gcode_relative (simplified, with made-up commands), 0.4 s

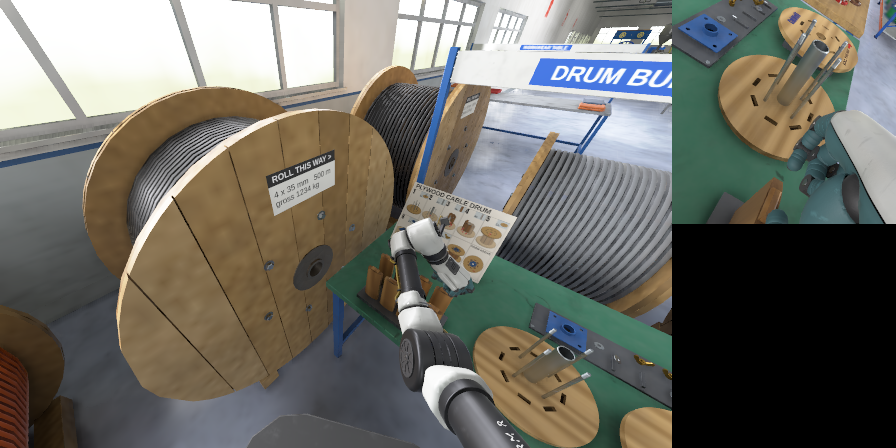R 557 -239 975, 14 -9 -99, -48 -87 1, 21, tips 17 22 107, 17 72 108, 6 43 74, -10 40 66, -22 39 60. Base. Head 12 39. Camera 77 16 1564, 76 16 -63, 21 -98 0

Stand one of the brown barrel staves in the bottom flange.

G91 G1 X2.0 Y4.6 Z-12.2 A0.1 B-0.2 C-1.6 S21.3
